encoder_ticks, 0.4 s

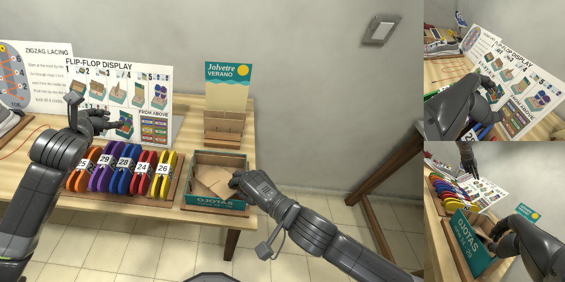R joints 2 45 -42 134 -3 -35 39, 352 -70 944, 45 34 -83, 68 48 56, 8, tips 15 36 125, 23 59 125, 6 57 126, -10 40 66, -21 39 60. L joints 13 36 -7 125 8 -74 101, 514 294 1062, 70 -43 -57, -53 -85 -1, 47, tips 15 -16 124, 24 -78 125, 6 -78 125, -10 -40 66, -22 -39 60. Torso joints 373. Base. Head 0 48. Camera 70 0 1463, 67 0 -74, 0 -100 0
2067,2563,1572,3572,2016,1652,2497,8,15,36,125,23,59,125,6,57,126,-10,40,66,-21,39,60,2197,2453,1965,3471,2140,1209,3203,47,15,-16,124,24,-78,125,6,-78,125,-10,-40,66,-22,-39,60,373,0,0,2048,2048,2594

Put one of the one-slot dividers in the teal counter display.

2068,2558,1569,3565,2014,1654,2495,0,15,41,124,23,53,125,6,53,125,-10,40,66,-21,39,60,2197,2453,1965,3471,2140,1209,3203,47,15,-15,124,24,-78,125,6,-78,125,-10,-40,67,-21,-39,60,373,0,0,2048,2048,2594
